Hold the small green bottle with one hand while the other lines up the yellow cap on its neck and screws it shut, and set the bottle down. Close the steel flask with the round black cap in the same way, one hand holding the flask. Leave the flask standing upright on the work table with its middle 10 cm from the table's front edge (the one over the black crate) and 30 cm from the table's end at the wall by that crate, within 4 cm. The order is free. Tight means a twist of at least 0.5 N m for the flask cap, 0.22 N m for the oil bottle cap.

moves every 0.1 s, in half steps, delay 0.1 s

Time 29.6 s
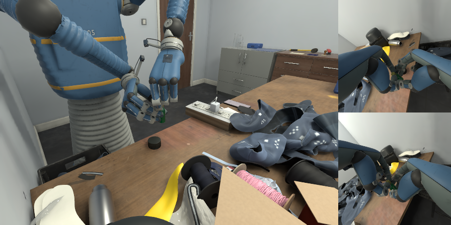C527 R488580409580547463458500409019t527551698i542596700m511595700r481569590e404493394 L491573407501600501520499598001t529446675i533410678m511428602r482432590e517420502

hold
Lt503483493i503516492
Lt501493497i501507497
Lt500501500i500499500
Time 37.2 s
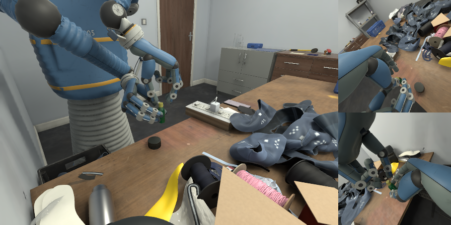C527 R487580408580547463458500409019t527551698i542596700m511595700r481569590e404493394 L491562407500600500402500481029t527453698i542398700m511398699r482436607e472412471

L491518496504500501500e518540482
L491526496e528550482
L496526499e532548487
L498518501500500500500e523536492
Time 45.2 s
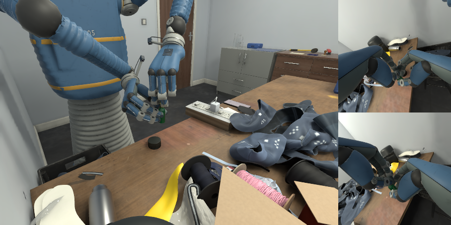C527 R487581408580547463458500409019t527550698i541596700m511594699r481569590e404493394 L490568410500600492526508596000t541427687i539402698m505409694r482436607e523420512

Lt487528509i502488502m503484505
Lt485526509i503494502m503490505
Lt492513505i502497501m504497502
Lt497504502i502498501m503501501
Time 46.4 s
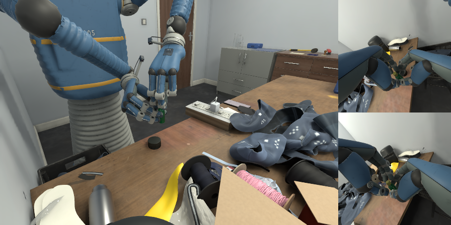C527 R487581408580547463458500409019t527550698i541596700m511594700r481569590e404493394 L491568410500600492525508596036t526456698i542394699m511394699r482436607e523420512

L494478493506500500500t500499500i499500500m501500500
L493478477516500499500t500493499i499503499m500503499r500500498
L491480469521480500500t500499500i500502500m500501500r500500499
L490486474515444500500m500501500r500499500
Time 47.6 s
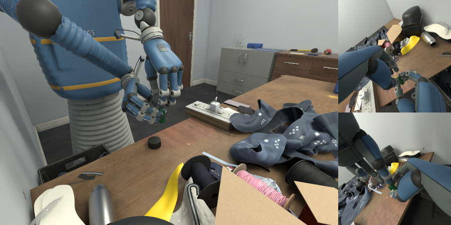C527 R487581408580547463458500409019t527550698i541596700m511594700r481569590e404493394 L490564406498600501433498574028t526452698i542398700m511398700r482435607e463398477

L500494500503444495500e401520457
L498498501503448495500e468524474
L499500502501444496500e526532482
L499500504501432498500e551542481
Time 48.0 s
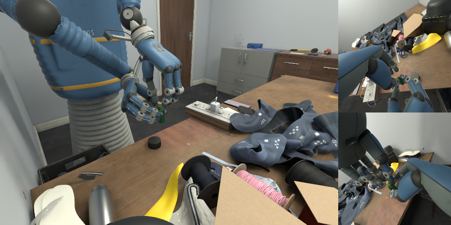C527 R487580408580547463458500409019t527550698i541596700m511594700r481569590e404493394 L490564406500600501413499550028t526452698i542398700m511398700r482435607e452399473

L500500506501420498500
L496506507502432499500
L491516507502460501500e535548478
L495518505e542538486
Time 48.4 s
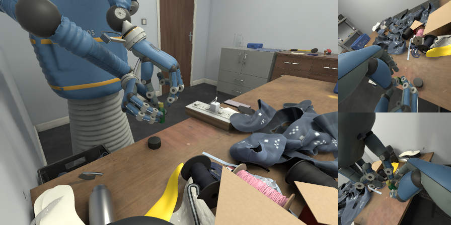C527 R487581408580547463458500409019t527550698i541596700m511594700r481569590e404493394 L490564406501600501400501509028t526452698i542398700m511398700r482435607e457405470

L497516503e546532493
L501508504e536522496
Le524516497
hold
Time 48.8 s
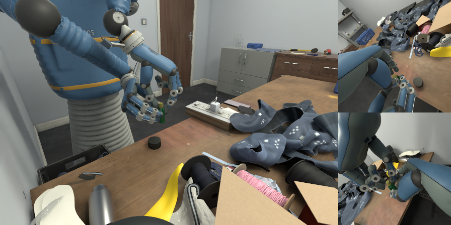C527 R487581408580547463458500409019t527550698i541596700m511594700r481569590e404493394 L490567406500600502400500503028t526452698i542398700m511398700r482435607e462409469

hold
L495496504t500498500i500503500m500502500e518514497
L493496506t500494500i500506500m500505500e525514499
Li500506500e522514498
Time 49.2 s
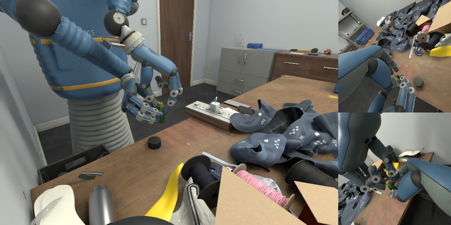C527 R487580408580547463458500409019t527550698i541596700m511594700r481569590e404493394 L490567406500600502400500503027t526452698i542399700m511398700r482435607e463409469

Lt500495500i500507500m500505500
Lt500495500i500506500m500505500
Lt500495500i500507500m500505500
Lt500495500i500507500m500505500
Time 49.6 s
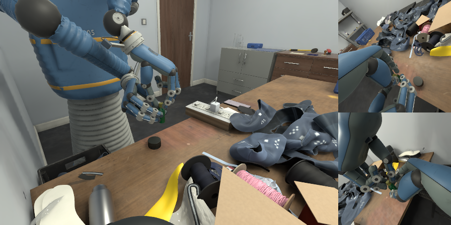C527 R487580408580547463458500409019t527550698i541596700m511594700r481569590e404493394 L489567407500600502400500503014t527445698i542407700m511405700r482435607e464410469

Lt500500499i500507500m500501500
Lt500494498i499503498m500503498r500500499
Lt501484494i498506496m499507496r500500496
Rt502530490i498482493 Lt502474491i497509495m499512494r500500495
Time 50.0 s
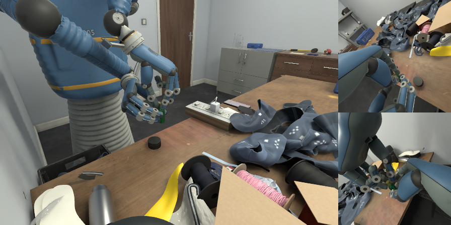C527 R487581408580547463458500409019t527550698i541596700m511594700r481569590e404493394 L489567407500600502400500503007t527443698i542414700m511407700r482435606e465410469

Lt502481494i498507497m499509496r500500495
Lr500500495
Lr500500495
Li499506498r500499495
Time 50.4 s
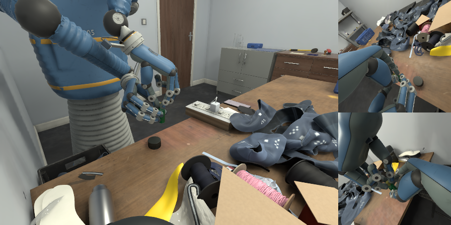C527 R487580408580547463458500409019t527550698i543595700m511595700r481569590e404493394 L489568407500600502400500503003t527440697i541415698m511408699r482435599e464410469

Lt501483495r500499496
Lm500510496r500499496
Lr500499496
L498496501500502500500
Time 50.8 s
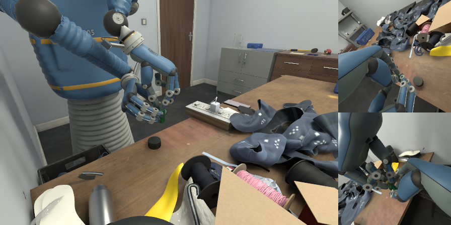C527 R487580408580547463458500409019t527550698i543595700m511595700r481569590e404493394 L489568407500600502400500503003t527440697i541415699m511408699r482434594e464410469

L499496502500516500500r500498497e531508506
L499496502500530500500e552506516
L499498504500542500500t501482493r499498499e572506525
L499498504498546501500t500479492i498508497m499512495e575506529
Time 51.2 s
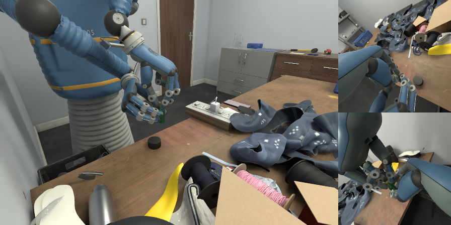C527 R487580408580547463458500409019t527550698i543595700m511595699r481569590e404493394 L489567407501600502401500511003t528440697i541415699m511408699r482432590e467409471

L499496502499546502500t500476491i498510496m499512494
L497496503499546502500t499475491m499513494
L497496503501546502500
L497496505500542500500t498476491i497510496
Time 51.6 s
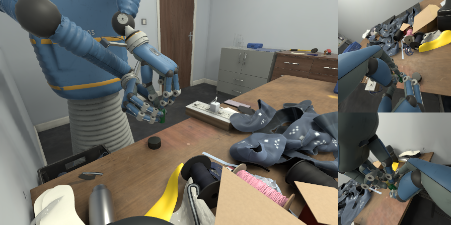C527 R487580408580548463458500409019t527550698i543596700m511594699r481569590e404493394 L489568407501600502407500538001t529439697i542415699m511409699r481431590e477408476

L499496504500530500500
L499496502
Lt496477491
Lt494483494i498509497m500508496r500499499
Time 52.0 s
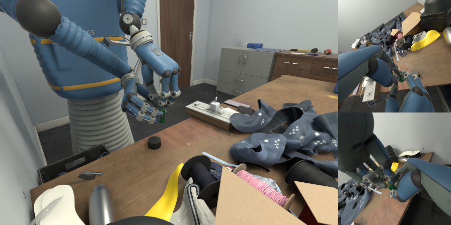C527 R487581408580548463458500409019t527550698i543595700m511594699r481569590e404493394 L489568408501600502417500556000t531438697i542414699m510410698r481431590e480406479

hold
Lt494480492i498510496m500510495
L498496501500508500500t495476491i497511496m500511495
L498496501500520500500
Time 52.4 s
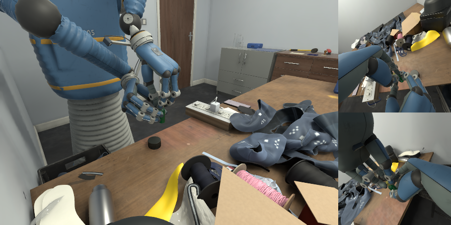C527 R487581408580547463458500409019t527550698i543595700m511594699r481569590e404493394 L489568408501600502417500556000t530438697i542414699m510410698r481430589e480406479

L499496502500532500500t494477491r500501500
L499496504501540502500
L499498504499542502500t499476491i497512495
L499498504499542502500
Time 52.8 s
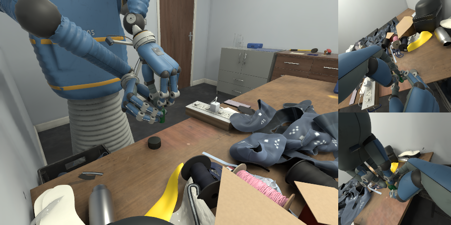C527 R487580408580547463458500409019t528550698i543596700m511594699r481569590e404493394 L489567408501600502426499568001t530438697i542413700m510410699r481431590e484405482

L499498504499540502500
L499496504501540502500
L499496504501532502500
L499496502500520500500
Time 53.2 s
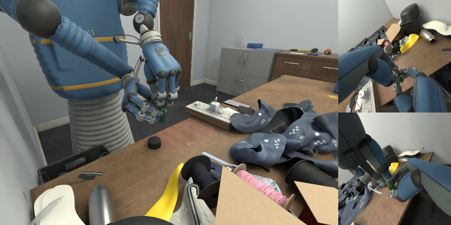C527 R487581408580547463458500409019t528550698i543596700m511594699r481569590e404493394 L489568408501600502445499584000t534438697i542412700m510412698r481431590e492406487

hold
Lt492483493i498512495m500505497r500499500
hold
Lt492480492i497513495m500506497
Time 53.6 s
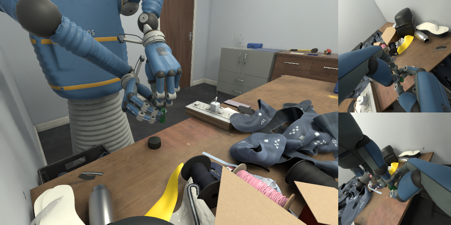C527 R487580408580547463458500409019t528550698i543596700m511594699r481569590e404493394 L490567408501600502453499588000t535437697i542412700m510412698r481431589e495406490

Lt492477491i497513495m500508496
Lr500501500
L498496499
L495496497
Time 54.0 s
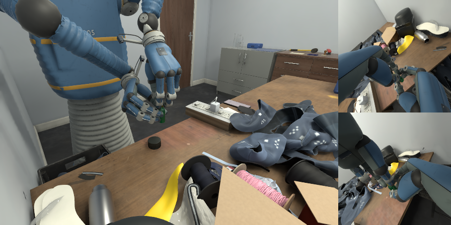C527 R487580408580547463458500409019t528550698i543596700m511594699r481569590e404493394 L489568408501600502452499588000t535436697i543413699m510412698r481431590e495406490

hold
Rt502531490i496482493m499489496
hold
Lt491478491
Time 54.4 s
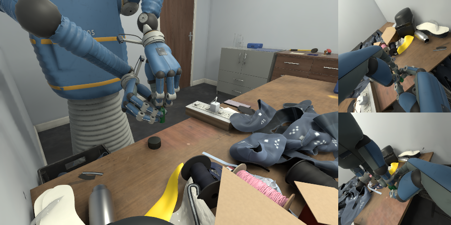C527 R487580408580547463458500409019t528550698i543596700m511594699r481569590e404493394 L489568408501600502452499588000t535437697i543413699m510412698r481431590e495406489

hold
L498496501500504500500
L498496501500516500500
L500496500500530500500
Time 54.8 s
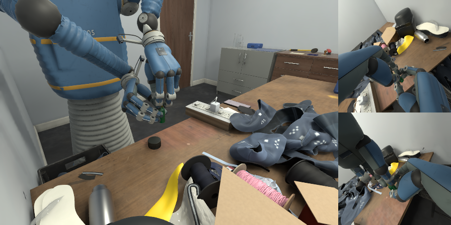C527 R487580408580547463458500409019t528550698i542596700m510594699r481569590e404493394 L489568408501600502453499588000t535437697i543413699m510412698r481431590e495406490

L501496502501538502500t490478491
L501496502501542502500t495480493i497511496m500507497
L501496504499544502500t495478491i496513495m500508496
L499496502499544502500
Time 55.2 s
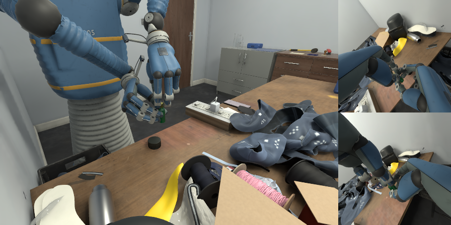C527 R487580408580547463457500409019t529550698i542596700m510593699r481569590e404493394 L489568408501600502474498596000t536436696i543412699m510413697r481431590e502408495

Rt500531490i497481493m500490496 L501496502498544501500
L501496502498542501500i497515494m500505497
L501496502498530501500
hold
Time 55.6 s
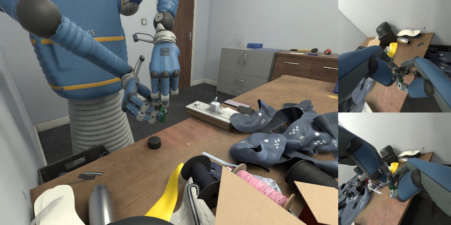C527 R487580408580547463458501409019t528550698i542596700m511593699r481569590e404493394 L490568408501600502497498600000t538435696i542411700m510416696r481431590e508410499

hold
hold
L496494499500498500500t494481493i496514495r500500501
L496494499500494500500t492490496i497508497m501498500r501501504
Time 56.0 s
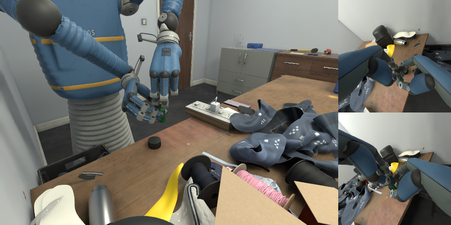C527 R487580408580547463458500409019t528550698i542596700m511593699r481569590e404493394 L490568408501600501503499600000t539434695i543412700m510416696r481431590e511412501

L496494499502488499500t489506500i498496499m501489502r501504510
L496494499502482499500t488517502i499490500m501484503r500501511
Rt499531489 L496492499499474498500t487518503i499488501m501483504r500501509e475492478
L496490499499468498500t492516502i500490500m501485504r500501508e470490475
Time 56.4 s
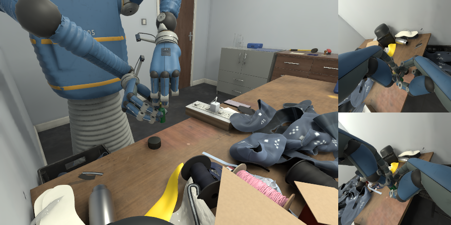C527 R487581408580547463458500409019t527550698i542596699m511594700r481569590e404493394 L490567408500600501495499600013t530444697i542405699m511405698r481434600e508410500

L494488502499460498500t497506501i500492500m500496501e460486468
Rt503530490m499487494 L494486502502456499500t500501500i500494500e447480461
L499486502502454499500t502498500e442478458
L502488506502452499500i500502500m500502500e437480455
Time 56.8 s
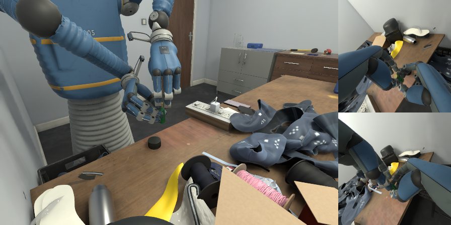C527 R487580409580547463458500409019t525551698i542595699m511596700r481569590e404493394 L490565408500600501471499596031t525453698i541395700m511397700r482435606e502406496

L504492505501436498500i500503500m500501500e415480441
L501494502501418498500i500503500e389484423
L498496501501406498500e383496417
L496498499501402496500e419520427
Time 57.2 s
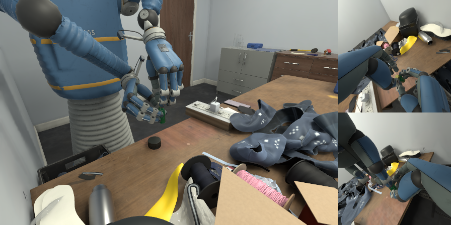C527 R487581409580547463458500409019t525551698i542595699m511596700r481569590e404493394 L491564409499600501442499581028t527452698i541398700m511398700r482435606e492403489

L496498501503400495500e444538435
Rt505530490i497483494m499486494 L495500505503398497500
L495506505504420499500
L493512504504454499500
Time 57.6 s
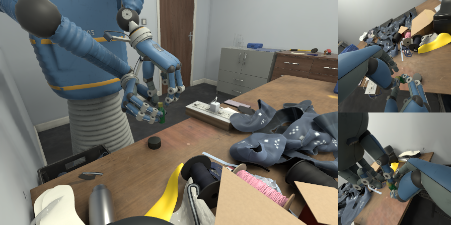C527 R487581408580547463458500409019t525551698i542595699m511596700r481569590e404493394 L491564408500600500403500526028t527452698i541398700m511398700r482435606e478408477

L495516504
L497512503
L499506502
hold
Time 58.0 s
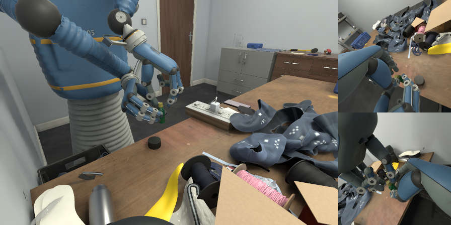C527 R487581408580547463458500409019t525551698i542595699m511595700r481569590e404493394 L490567409500600502401500513028t527452698i541398700m511398700r482435606e477411474

hold
hold
hold
hold
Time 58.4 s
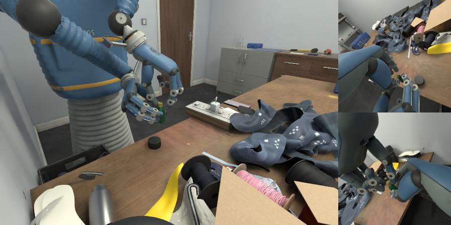C527 R487580408580547463458500409019t525551698i542595699m511595700r481569590e404493394 L490567409500600502401500514028t527452698i541398700m511398700r482435606e477411474

L499498504
Rt506530490m499486493
hold
hold
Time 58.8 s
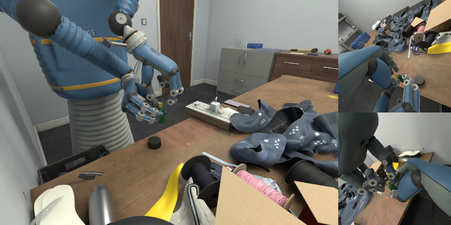C527 R487580408580547463458500409019t526551698i542595699m511595700r481569590e404493394 L490567409500600502401500514028t527452698i541398700m511398700r482435606e477411474

L496498507493500498500
L494498510488500495500
L493498510
hold
